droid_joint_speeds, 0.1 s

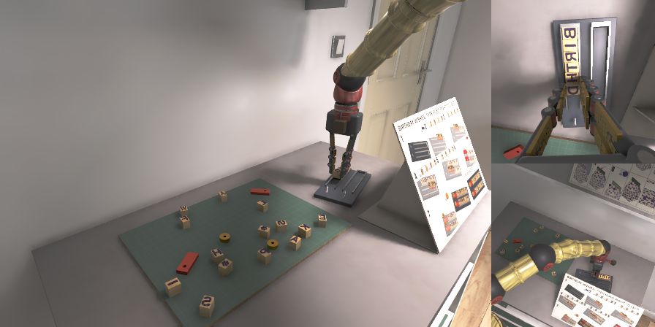R joints 39 51 18 58 0 53 -134, 620 -478 59, 0 0 -100, -100 -9 0, 23. Torso joints 244. Base. Camera 307 345 445, 59 -70 -40, -77 -64 -1

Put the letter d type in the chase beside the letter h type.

[0.00, 0.03, 0.00, -0.02, 0.00, 0.00, 0.00, 0.85, 0.000, 0.000, 0.000, 0.00]
